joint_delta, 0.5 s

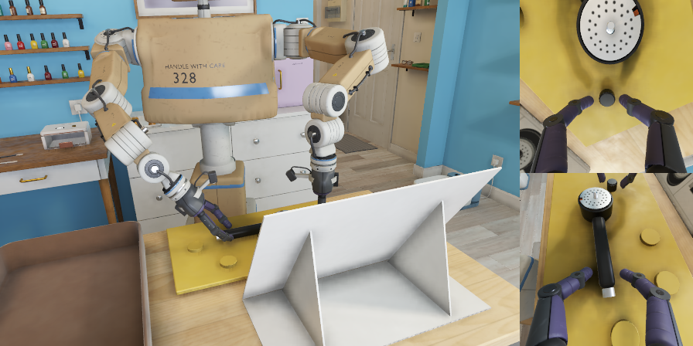R joints 64 -5 -69 34 -63 5 110, 437 61 36, -7 64 -76, 99 11 0, 41, tips 0 -29 146, 0 28 147. L joints 90 33 -115 85 -65 1 131, 419 293 36, 0 0 -100, -98 19 0, 38, tips 0 27 146, 0 -27 146. Torso joints 552. Base. Camera 1210 140 501, -92 1 -38, 2 100 -4

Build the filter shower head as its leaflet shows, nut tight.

R499490489473510513487501t500500500i500500500 L490497499493509494497501t500500500i500499500 B500500500
